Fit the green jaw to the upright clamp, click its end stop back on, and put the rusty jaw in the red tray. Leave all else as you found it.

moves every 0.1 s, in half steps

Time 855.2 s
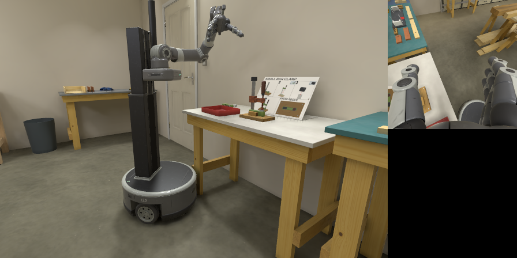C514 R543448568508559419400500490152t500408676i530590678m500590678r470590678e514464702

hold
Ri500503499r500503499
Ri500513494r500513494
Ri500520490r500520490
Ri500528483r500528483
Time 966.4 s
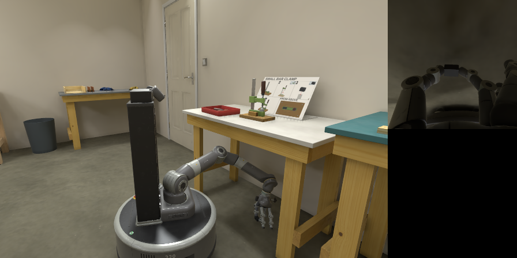C514 R607749569477597494518498402031t500469678i530617663m500524678r470618662e540639592

B432500500
B433500500
B436500500
B440500499
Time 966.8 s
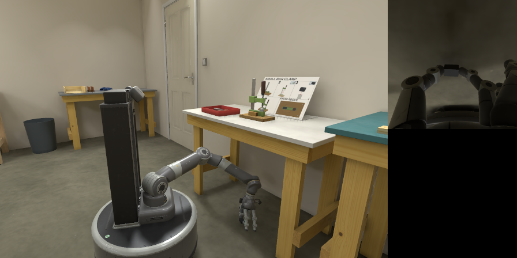C514 R579749564477597494517498402031t500469678i530617663m500524678r470618662e511639587

B445500499
B451500500
B458500500
B465500500
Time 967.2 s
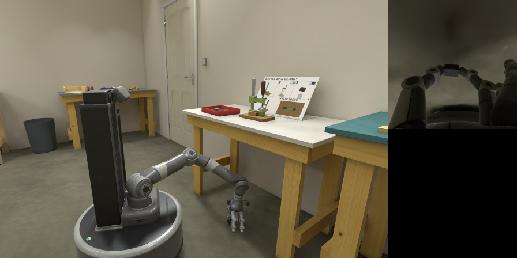C514 R559749560477597494517498402031t500469678i530617663m500524678r470618662e490639583

B474500500
B483500500
B491500500
hold
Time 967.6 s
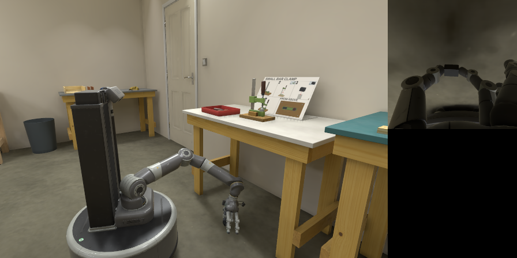C514 R552749559477597494517498402031t500469678i530617663m500524678r470618662e481639581

hold
R498496500500500498500
R491476494504498489500
R484454489510494479500
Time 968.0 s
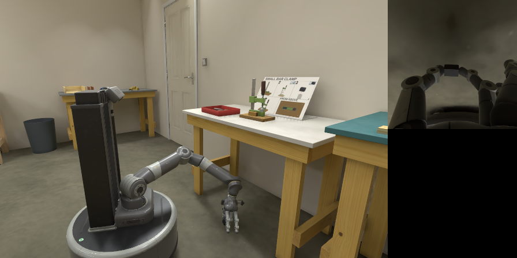C514 R551746558483598496519499402031t500469678i530617663m500524678r470618662e479636583

R476432484513492470500
R469422478514492464500
R468414476517492460500e416402518
R464410475518492458500e416400503
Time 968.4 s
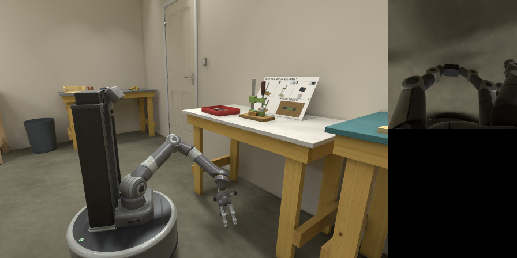C514 R545728554511599509526506404031t500469678i530617663m500524678r470618662e463616588

R462410473518490458500e419400488
R464414473518490458500e427408477
R470426476514492464500
R476446484508494475500
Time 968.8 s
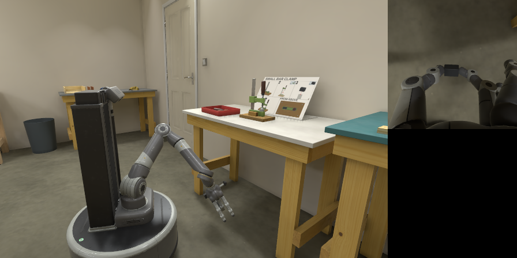C514 R539710549538590522534508406031t500469678i530617663m500524678r470618662e447596584

R486470489505496485500
R495488495
R500498500
hold
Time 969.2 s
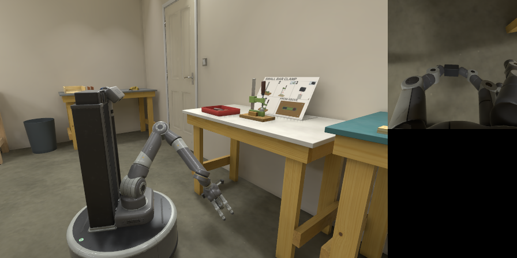C514 R537708548542588524536508407031t500469678i530617663m500524678r470618662e443592582

R500500500502500500500
R500500500
hold
R500498500
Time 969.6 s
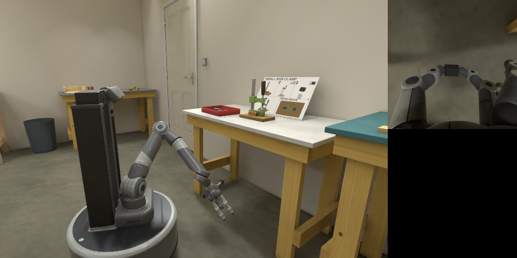C514 R537708548542587524536509407031t500469678i530617663m500524678r470618662e444592582

R500494500
R500486500e500488502
R502480500e502480502
R500476500e502474502
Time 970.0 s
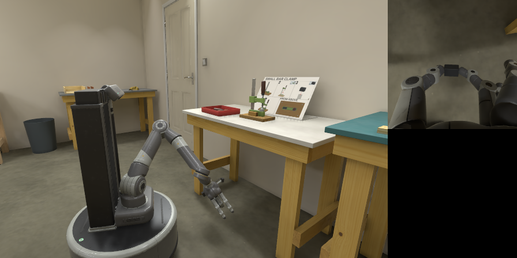C514 R538705548542587524536509407031t500469678i530617663m500524678r470618662e444589582

R500470500e500468500
R500462500e500462500
R500456500e498458500
R500452500e494456499
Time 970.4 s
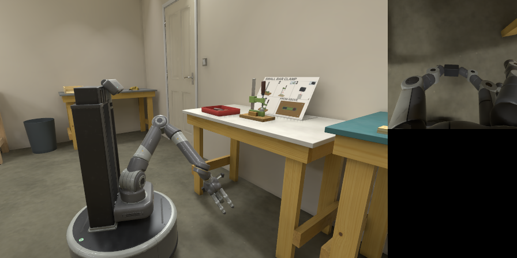C514 R537695548542587524536509407031t500469678i530617663m500524678r470618662e443581582

R500452500e494456497
R500456500e496458499
R500460500e500460500
R500464500e502462500
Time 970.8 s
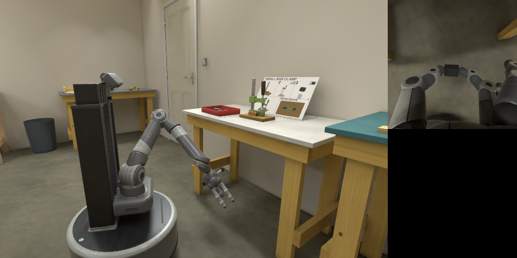C514 R538685549542587524536509407031t500469678i530617663m500524678r470618662e442572581

R500462500e500462500
R500464500e500462500
R500462500e500462500
R500462500e500462502
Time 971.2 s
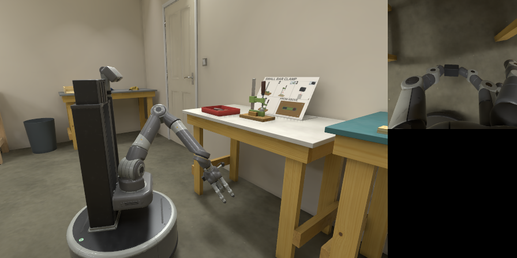C514 R538677548542587524536509407031t500469678i530617663m500524678r470618662e443563581

R500462500e500462502
R500464500e502462500
R500460500e500458500
R500458500e500458500
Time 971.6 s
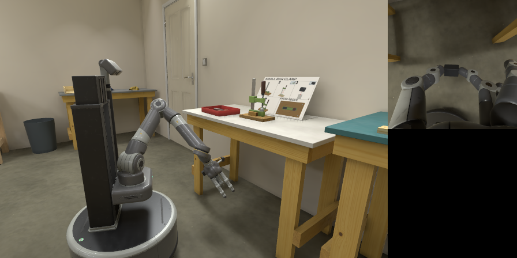C514 R538670549542587524536509407031t500469678i530617663m500524678r470618662e443555581

R500458500e498458500
R500458500e498460500
R500462500e502462500
R500462500e502460500
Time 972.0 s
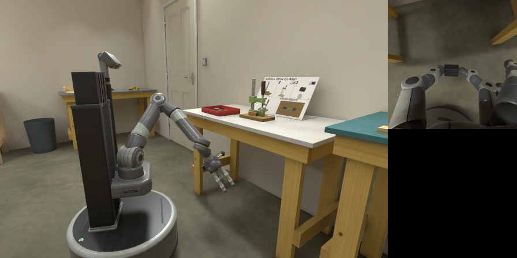C514 R538661549542587524536509407031t500469678i530617663m500524678r470618662e443546581

R500460498e500460500
R500460500e498460500
R500462500e498462500
R500464500e500464502
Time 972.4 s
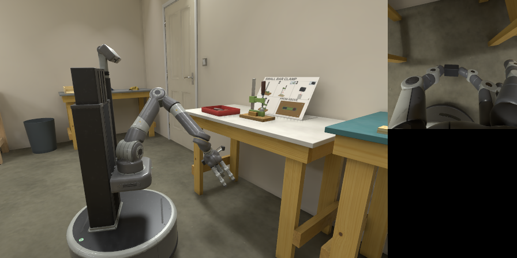C514 R538651548542587524536509407031t500469678i530617663m500524678r470618662e443537581

R500464500e502464502
R500460500e500460500
R500460500e498458500
R500462500e500460500
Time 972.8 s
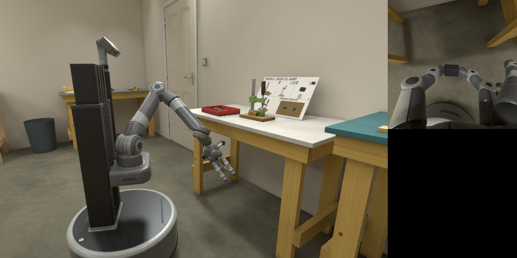C514 R538642549542587524536509407031t500469678i530617663m500524678r470618662e443529581

R500462500e502462500
R500460500e500460500
R500458500e498460500
R500462500e500462500
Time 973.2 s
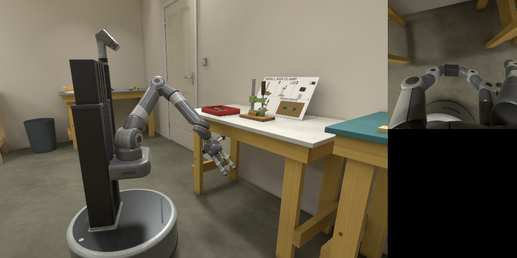C514 R538635549542587524536509407031t500469678i530617663m500524678r470618662e443520581

R500462500e500462500
R500462498e500460500
R500462500e500460500
R500462500e500460500
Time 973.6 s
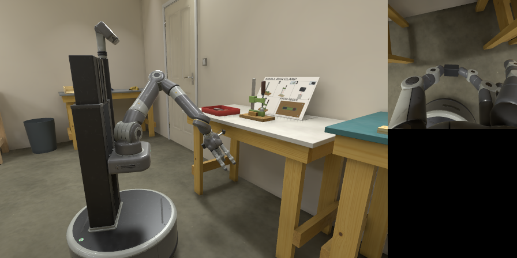C514 R538625549542587524536509407031t500469678i530617663m500524678r470618662e443511581

R500460500e500460502
R500458500e500460502
R500460500e500460500
R500462500e500460500
